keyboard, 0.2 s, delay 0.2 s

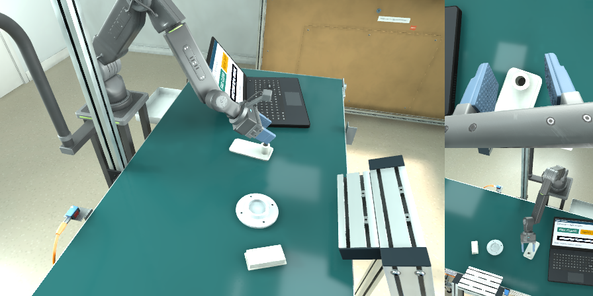R 127 557 729, 78 62 5, 6 0 -100, 58. Camera 655, -1 65 76, 100 1 0

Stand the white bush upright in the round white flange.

> d1 f3 w1
